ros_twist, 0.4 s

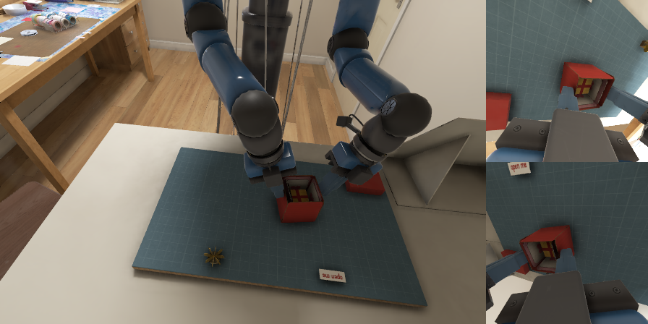R 509 81 95, -6 33 -94, 18 -92 -34, 0. L 487 188 96, 6 -33 -94, 18 -92 34, 0. Base. Camera 849 10 537, -68 -3 -73, -12 99 6

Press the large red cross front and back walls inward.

right_twist: {linear: {x: 0.004, y: -0.047, z: 0.007}, angular: {x: -0.06, y: 0.01, z: -0.01}}
right_gripper: {position: 0.000}
left_twist: {linear: {x: -0.018, y: 0.048, z: -0.003}, angular: {x: 0.04, y: 0.07, z: 0.19}}
left_gripper: {position: 0.040}
cmd_vel: {linear: {x: 0.000, y: 0.000}, angular: {z: 0.000}}
